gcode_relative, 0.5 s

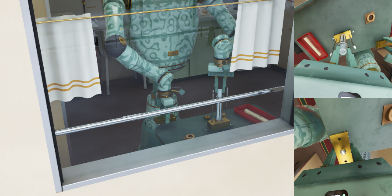R 269 -115 47, 0 1 -100, 100 -7 0, 44. L 399 103 201, -2 1 -100, -59 -80 0, 21. Base. Camera 1544 -742 778, -84 36 -40, 40 91 -4

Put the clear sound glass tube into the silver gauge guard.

T1 G91 G1 X0.0 Y0.0 Z0.0 A0.0 B0.0 C0.0 S33.5
T2 G91 G1 X1.9 Y1.1 Z-9.8 A0.0 B0.0 C0.0 S15.2
